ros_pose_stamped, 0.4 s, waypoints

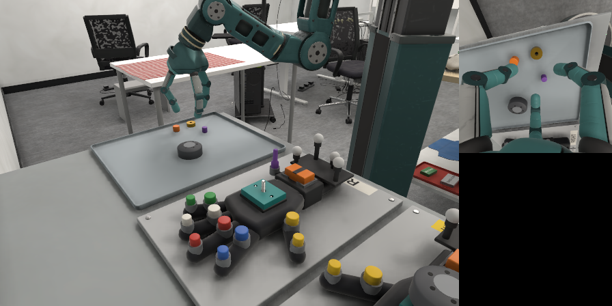R 402 111 67, -1 0 -100, -100 -3 1, 65, tips 0 -40 152, 36 21 153, -36 21 153. Base. Camera 211 845 332, 12 -88 -47, -99 -12 -3
pose: {position: {x: 0.4024, y: 0.1108, z: 0.0671}, orientation: {x: 0.717, y: -0.697, z: -0.004, w: 0.002}}
gripper: {position: 0.0650}
thumb: {thumb_x: 0.0000, thumb_y: -0.0402, thumb_z: 0.1521}
index: {index_x: 0.0356, index_y: 0.0206, index_z: 0.1528}
middle: {middle_x: -0.0356, middle_y: 0.0205, middle_z: 0.1527}
base: {forward: 0.0000, left: 0.0000, turn_left: 0.000}

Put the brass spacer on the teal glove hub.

pose: {position: {x: 0.4176, y: 0.0845, z: 0.0571}, orientation: {x: 0.700, y: -0.714, z: -0.001, w: 0.001}}
index: {index_x: 0.0359, index_y: 0.0205, index_z: 0.1528}
middle: {middle_x: -0.0361, middle_y: 0.0211, middle_z: 0.1527}
base: {forward: 0.0001, left: 0.0000, turn_left: 0.000}
